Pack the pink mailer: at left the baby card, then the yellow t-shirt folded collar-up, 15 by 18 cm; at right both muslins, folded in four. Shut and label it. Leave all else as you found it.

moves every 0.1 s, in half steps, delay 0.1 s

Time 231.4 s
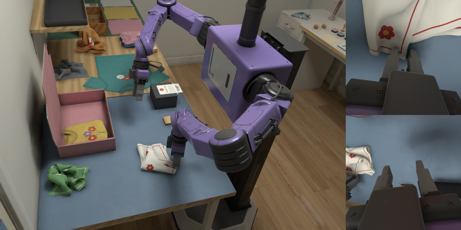C539 R475690505491594466466529590046e501624604 L521721443499600496512504599016e546627375

L501506494498500498494
L500506492
L501506494498500498497
L500506492496500499500
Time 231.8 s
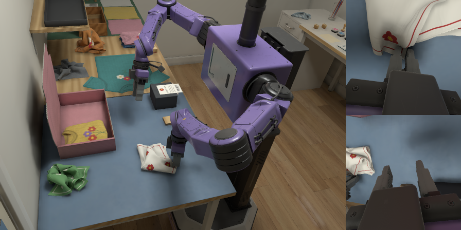C539 R475690505491594466466529590046e501624604 L521721442499600495512506599008e546627375

L498506492496500499497
L500504492
L500504492
L500504492498500500500
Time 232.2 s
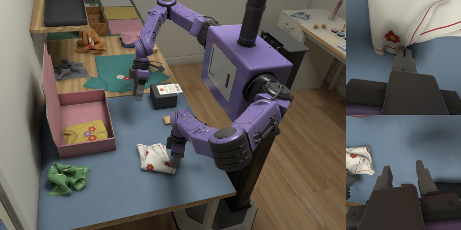C539 R475690505491594466466529590046e501624604 L521721441499600493512507599002e546626376

hold
L500504498
hold
hold
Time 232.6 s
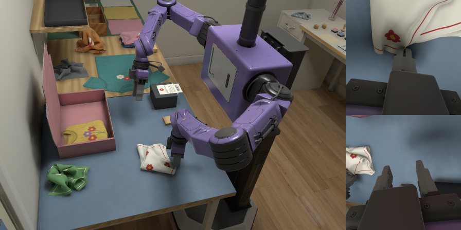C539 R475690505491594466466529590046e501624604 L521721441499600492512508599002e546626376

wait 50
L498496500
L498488500498498498500e496494503
L495476503496498501500e493486507
L493468506492496502500e488478511
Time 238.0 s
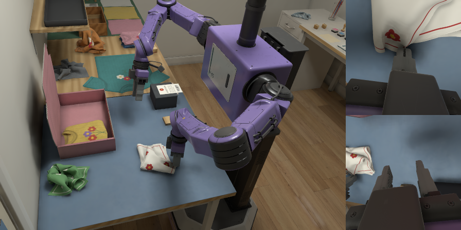C539 R475690505491594466466529590046e501624604 L520719441499600491512509599002e545625376

L490464512490494502500e479474519
L485464517488490500500
L479468525485486499500
L474470532484482499500
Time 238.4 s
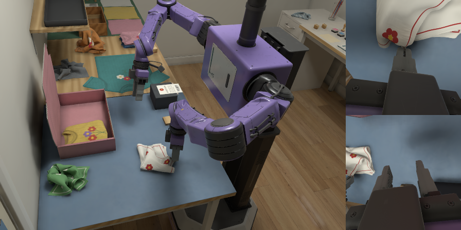C539 R475690505491594466466529590046e501624604 L518713444499599484506516599002e540620382

L473476538482478500500
L474484540484478499500
L474492542484478499500e450488574
L474498542485478499500
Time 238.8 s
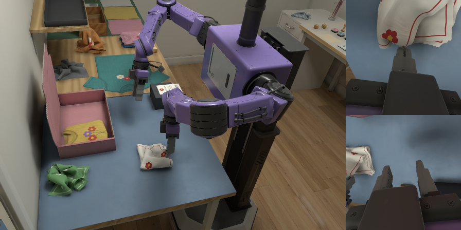C539 R475690505491594466466529590046e501624603 L513710451503596473493527596002e530615395

L474502544488478500500
L476504544490480500500
L479506539492482500500
L483510534493484497500e477512550
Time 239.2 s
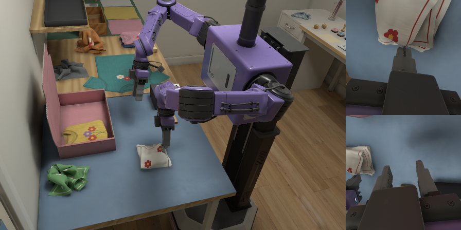C539 R475690505491594466466529590046e501624603 L509710458507594467481534592002e524614408

L486518529496486499500e481520539
L487522527496488499500
L490524520
L493518516498494500500
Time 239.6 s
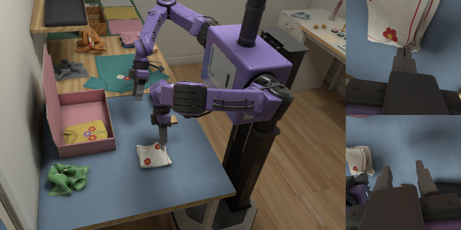C539 R475690505491594466466529590046e501624604 L506714463511593465474537589002e521618415

L496512509
L499504504500498500500
hold
L500500498
hold
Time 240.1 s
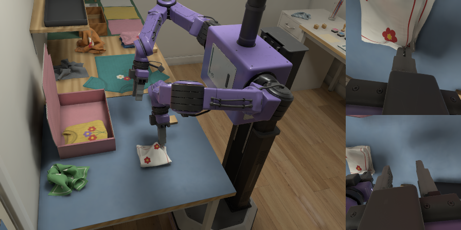C539 R475690505491594466466529590046e501624604 L506715464511593465473537589002e520619416

hold
L502504502
L503510504
L503514505
L502512508500500500504
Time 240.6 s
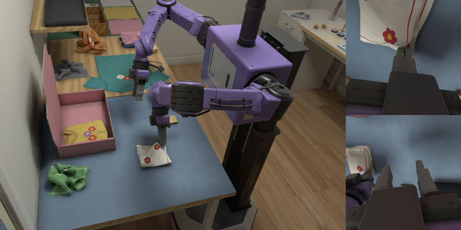C539 R475690505491594466466529590046e501624604 L506717465511593465473537589002e520620417

L501508506
L499504504502500500507
L499502504502500502500
L499500504504500501508
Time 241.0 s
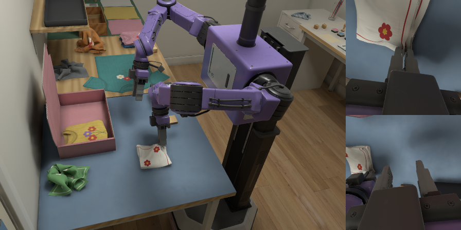C539 R475690505491594466466529590046e501624604 L506718466511593465473537589009e519620418

L499500504507500503500
L499498504507500503507e504504481
L501498504509500502500
L500496502509500502504
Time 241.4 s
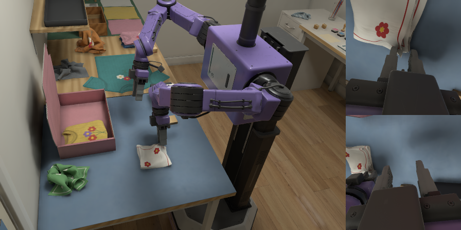C539 R475690505491594466466529590046e501624604 L506718467510595469473533590024e520621415

L498482498511500506500
L497464495512500510500
L496448489513500512500e524468448
L495444487513500512500
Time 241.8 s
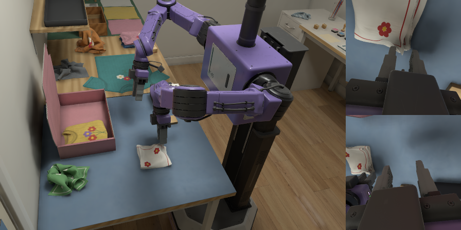C539 R475690505491594466466529590046e501624604 L505713466505597476471524593028e522617409

L498460490508500509500
L497480495503500505503
hold
hold
